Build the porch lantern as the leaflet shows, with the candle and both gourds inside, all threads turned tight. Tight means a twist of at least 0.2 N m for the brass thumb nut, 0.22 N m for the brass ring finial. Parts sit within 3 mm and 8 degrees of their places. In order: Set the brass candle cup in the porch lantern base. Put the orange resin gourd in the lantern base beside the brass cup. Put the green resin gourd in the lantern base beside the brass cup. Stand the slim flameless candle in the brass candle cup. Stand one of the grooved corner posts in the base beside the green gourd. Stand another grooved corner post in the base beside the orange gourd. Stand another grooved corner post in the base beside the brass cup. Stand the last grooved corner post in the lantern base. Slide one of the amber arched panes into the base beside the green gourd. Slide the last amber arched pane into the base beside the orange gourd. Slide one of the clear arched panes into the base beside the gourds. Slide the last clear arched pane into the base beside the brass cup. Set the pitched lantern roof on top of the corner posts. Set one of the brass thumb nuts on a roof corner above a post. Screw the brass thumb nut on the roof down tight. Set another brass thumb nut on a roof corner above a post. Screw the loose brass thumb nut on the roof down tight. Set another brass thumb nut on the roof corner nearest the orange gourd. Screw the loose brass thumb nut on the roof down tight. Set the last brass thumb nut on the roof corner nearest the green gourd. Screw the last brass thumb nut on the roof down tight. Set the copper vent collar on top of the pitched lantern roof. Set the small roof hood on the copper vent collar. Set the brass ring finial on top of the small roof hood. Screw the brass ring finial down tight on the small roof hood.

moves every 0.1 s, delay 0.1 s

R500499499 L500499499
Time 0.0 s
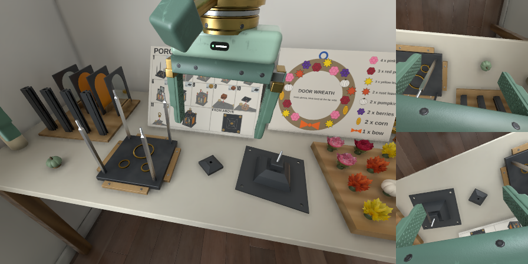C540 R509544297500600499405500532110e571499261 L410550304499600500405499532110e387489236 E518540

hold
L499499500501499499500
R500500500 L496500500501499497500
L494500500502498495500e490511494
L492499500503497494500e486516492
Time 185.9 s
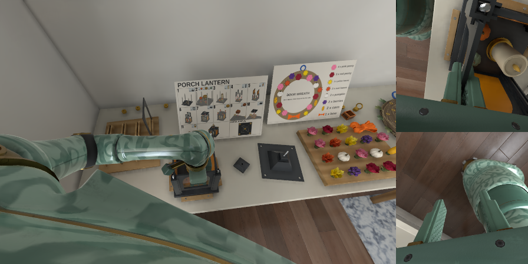C555 R582653216500600500448500414048e632555186 L500650299499600501488498599004e428599297 E524555

L500507499
hold
hold
L500499500500500500500
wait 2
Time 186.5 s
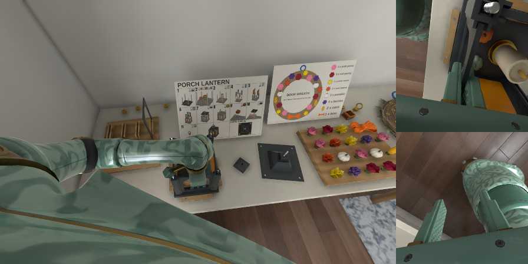C555 R582653216500600500448500414048e632555186 L500654299499600502489498599004e428600296 E524555

hold
L500500500500500500514
hold
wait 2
L500498500
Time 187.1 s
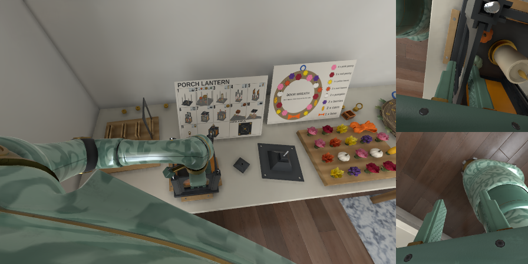C555 R582653216500600500448500414048e632555186 L500654299499600502489498599018e428600296 E524555

L500493499
L500485499
L499472500
L499462501
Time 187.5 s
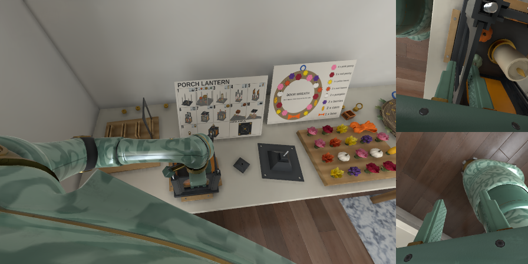C555 R582653216500600500448500414048e632555186 L500651299499600502489498599018e428599297 E524555

L497464503500502500500
L495471506500504500500
L489483514500508500500
L484492523500512500506e483491502
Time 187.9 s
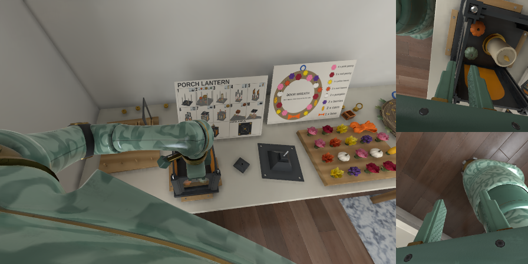C555 R582653216500600500448500414048e632555186 L499637300500600502491498600018e428594304 E524555

L478498530499516500500e478491499
L474499533499518500500e476490498
L473498535500519500500
L473498536501520500505
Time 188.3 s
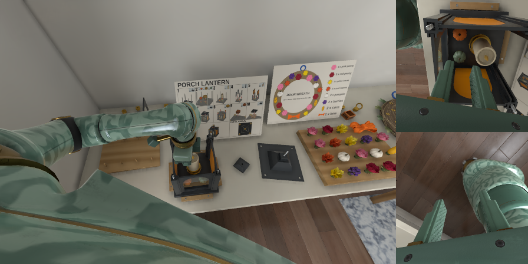C555 R582653216500600500448500414048e632555186 L491635311500600501512499599024e419589304 E524555

L474499535501520500500
L475499533500518500500
L479499527500515500500
L484499520501511500500
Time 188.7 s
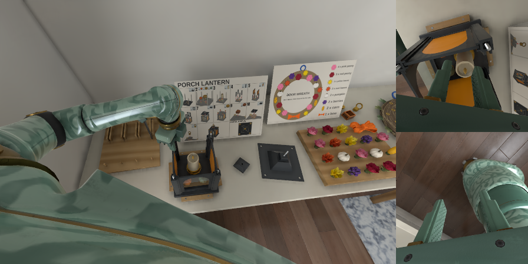C555 R582653216500600500448500414048e632555186 L480634326500600501539499592029e411584304 E524555

L488500516501509500500
L489500515500509500500
L484501520500511500500
L479502527501515500500e494498497
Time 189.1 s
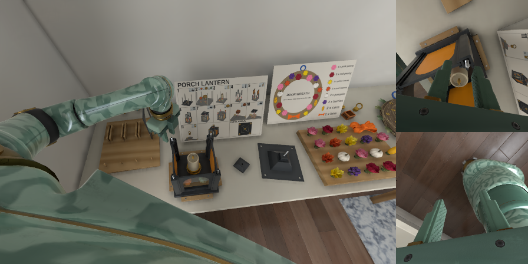C555 R582653216500600500448500414048e632555186 L475634333500600501551499586029e408582304 E524555

L476503533501518500500
L474504534500519500500
L473504536500519500500
L473504536501519500500
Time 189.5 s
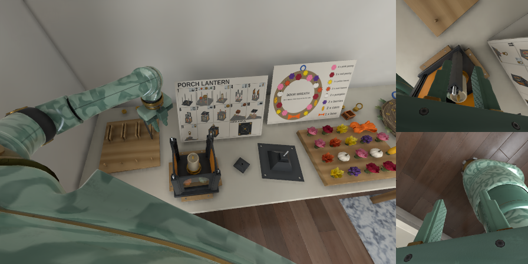C555 R582653216500600500448500414048e632555186 L465635346500600500572500570029e406581304 E524555

L473504535501520500500
L473504536501520500500
L474505535501520500500
L474505534501519500500
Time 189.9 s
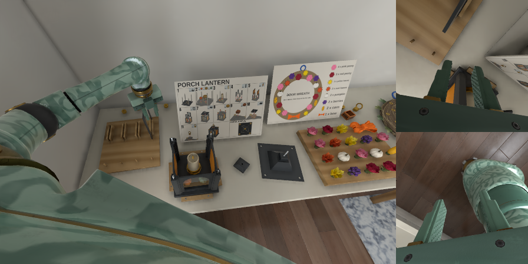C555 R582653216500600500448500414048e632555186 L454637361500600499588500547029e408579306 E524555

L476504533501518500500
L478503530501516500500
L484502522501513500500
L489501514501509501500
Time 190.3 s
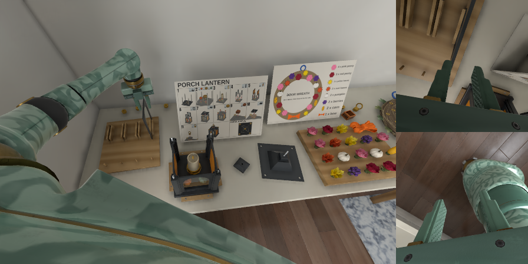C555 R582653216500600500448500414048e632555186 L443639375501600499597499523029e413579310 E524555

L495501507
hold
hold
hold
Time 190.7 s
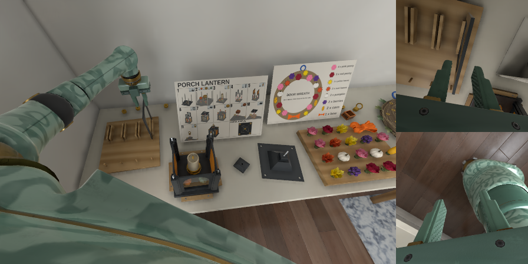C555 R582653216500600500448500414048e632555186 L440640379500600499599500515029e415578311 E524555

hold
L500504500
L500510500500500499500
L501516499
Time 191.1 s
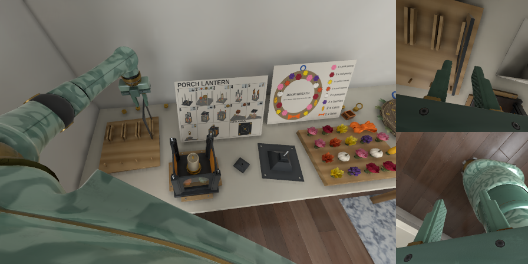C555 R582653216500600500448500414048e632555186 L440641379500600500599500515029e415578311 E524555

L500521499501500499500
L500524499
L500523499
L501518499501500499500
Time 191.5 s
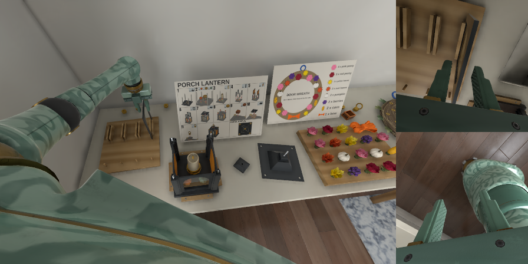C555 R582653216500600500448500414048e632555186 L440648379501600500599499515029e418581311 E524555

L500513500
L499506500
L500502500
hold
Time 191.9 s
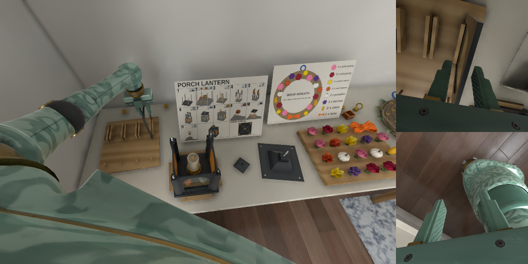C555 R582653216500600500448500414048e632555186 L441654379502600501599498515029e420583311 E524555

L500500500500500500471
L500499500
hold
hold
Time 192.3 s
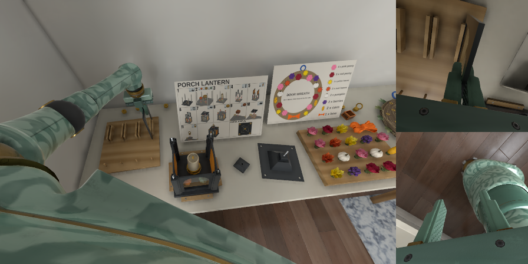C555 R582653216500600500448500414048e632555186 L441655379502600501599498515004e420583310 E524555

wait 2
L500493500
L500485500
L500474499
L500468498500498500500
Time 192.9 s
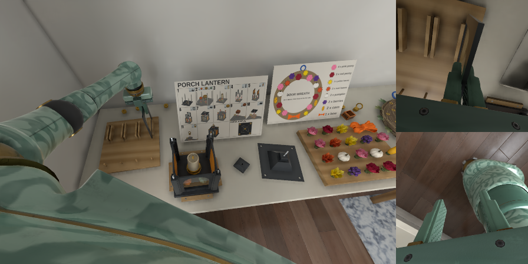C555 R582653216500600500448500414048e632555186 L441652379502600501599498515004e419582310 E524555

L500465496499495499500
L499467493499491500500
L498466489499487500500
L498463485499484500500
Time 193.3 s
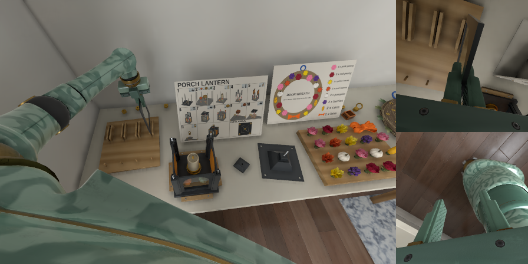C555 R582653216500600500448500414048e632555186 L441638377502600501598498522004e412578310 E524555

L498461484499482500500
L499461484498481501500
L499461484498481500500
L499460484499482500500
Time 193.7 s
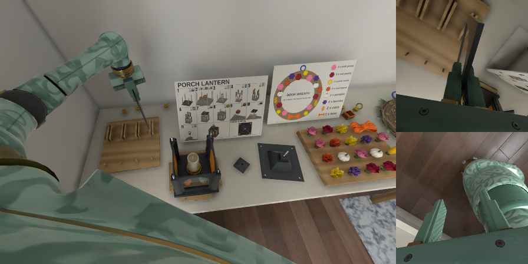C555 R582653216500600500448500414048e632555186 L440623371501600501589499545004e403571308 E524555

L498463486499483500500
L499467487499485501500
L499476490499489500500
L499484494499492500500
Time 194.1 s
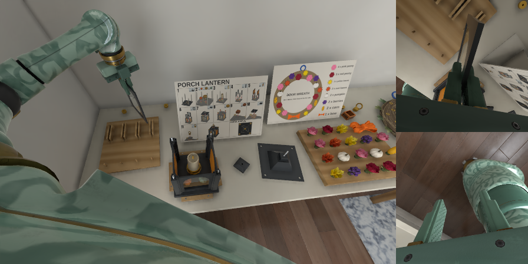C555 R582653216500600500448500414048e632555186 L440608365500600501576499565004e396562307 E524555

L499492497
hold
hold
hold
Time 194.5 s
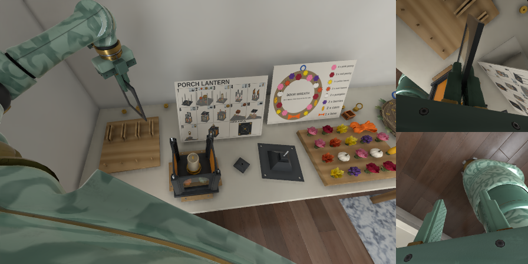C555 R582653216500600500448500414048e632555186 L439604363500600500571500570004e395559307 E524555

B502495502
B506486506
B510476511
B514467515
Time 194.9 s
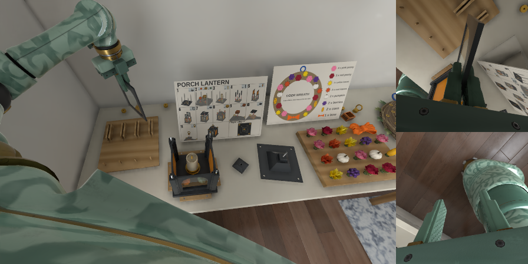C555 R583653216501600500448500414048e632555186 L440604363501600500571499570004e395560307 E524555

B518459520
B522451523
B524445526
B527440528
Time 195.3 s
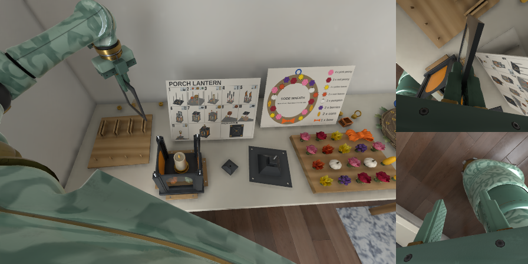C555 R583653216501600500448500414048e629555185 L440604363501600500571499570004e393560308 E524555

B528438529
B529436529
B528436529
B528438529
